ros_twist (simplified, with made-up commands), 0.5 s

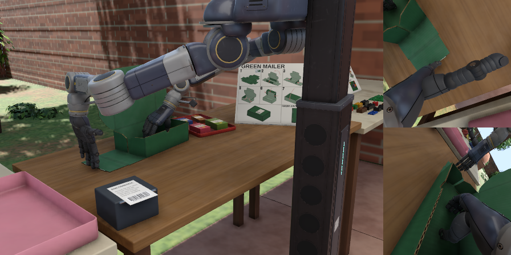R 534 -50 797, 18 -1 -98, 15 99 2, 55, tips 12 13 123, 19 85 125, 4 81 125, -12 82 122, -27 84 109. L 545 351 849, 1 70 -71, 1 71 70, 96, tips 123 -4 33, 26 -140 100, 4 -150 105, -17 -142 101, -38 -122 87. Base. Camera -385 1028 1255, 55 -79 -28, -82 -57 -3

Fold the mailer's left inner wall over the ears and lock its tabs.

right_twist: {linear: {x: 0.000, y: 0.000, z: 0.000}, angular: {x: 0.00, y: 0.00, z: 0.00}}
right_gripper: {position: 0.054}
right_thumb: {thumb_x: 0.000, thumb_y: 0.000, thumb_z: 0.000}
right_index: {index_x: 0.000, index_y: 0.000, index_z: 0.000}
right_middle: {middle_x: 0.000, middle_y: 0.000, middle_z: 0.000}
right_ring: {ring_x: 0.000, ring_y: 0.000, ring_z: 0.000}
right_little: {little_x: 0.000, little_y: 0.000, little_z: 0.000}
left_twist: {linear: {x: -0.007, y: 0.029, z: -0.063}, angular: {x: -0.65, y: -0.01, z: 0.08}}
left_gripper: {position: 0.096}
left_thumb: {thumb_x: 0.000, thumb_y: 0.000, thumb_z: 0.000}
left_index: {index_x: 0.000, index_y: 0.000, index_z: 0.000}
left_middle: {middle_x: 0.003, middle_y: -0.014, middle_z: -0.020}
left_ring: {ring_x: 0.000, ring_y: 0.000, ring_z: 0.000}
left_little: {little_x: 0.000, little_y: 0.000, little_z: 0.000}
cmd_vel: {linear: {x: 0.000, y: 0.000}, angular: {z: 0.000}}
